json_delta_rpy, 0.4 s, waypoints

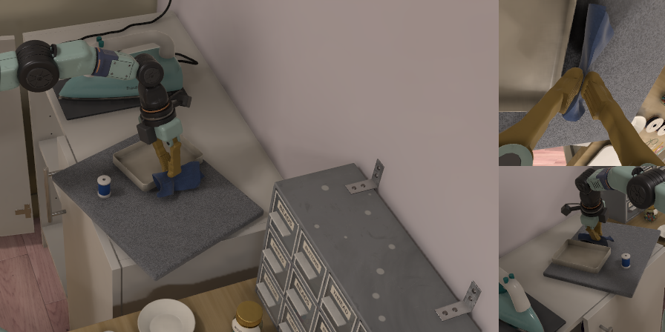R 503 -137 69, 14 -27 -95, 21 -93 29, 1. Camera -65 -1219 1233, 42 60 -68, 87 -49 11

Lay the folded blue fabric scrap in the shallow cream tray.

{"arm": {"position": {"x": -0.1, "y": 37.1, "z": 3.5}, "rotation": {"roll": -0.2, "pitch": 1.5, "yaw": 0.0}, "grip": 0.00}}
